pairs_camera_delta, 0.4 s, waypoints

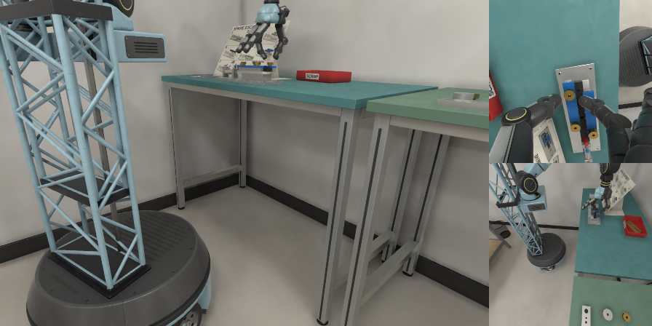R 103 -440 1146, 0 94 34, -89 16 -43, 30, tips 0 -28 175, 30 125 157, 0 25 178, -30 125 157. Base. Camera 951, 1 -94 -35

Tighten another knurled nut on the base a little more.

position x=-2 y=-24 z=-11 rotation rx=+0.0 ry=-3.7 rz=-1.4 grip=+22 thumb thumb_x=+0 thumb_y=-12 thumb_z=+0 index index_x=+0 index_y=+0 index_z=+1 middle middle_x=+0 middle_y=+13 middle_z=+0 ring ring_x=+0 ring_y=+1 ring_z=-1 | base forward=+0 left=+0 turn_left=+0.0
